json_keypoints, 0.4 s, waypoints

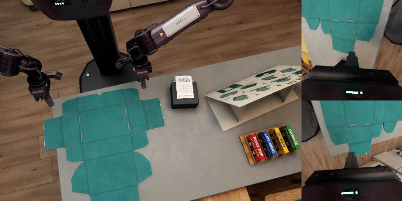R 367 -204 107, 43 2 -90, 90 7 43, 0. L 337 212 107, 42 5 -91, -90 -6 -42, 0. Base. Camera 741 189 1075, -32 4 -95, 13 99 0
{"right": {"points": [316.1, -205.9, 215.3, 358.2, -204.8, 102.5, 376.2, -203.4, 111.0]}, "left": {"points": [286.7, 206.1, 215.4, 327.9, 211.3, 102.4, 346.0, 212.6, 110.8]}, "base": [0.0, 0.0, 0.000]}

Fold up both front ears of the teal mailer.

{"right": {"points": [315.2, -208.5, 184.2, 357.2, -207.4, 71.4, 375.2, -205.9, 79.9]}, "left": {"points": [286.8, 202.8, 184.3, 327.8, 208.1, 71.2, 346.3, 209.4, 79.8]}}
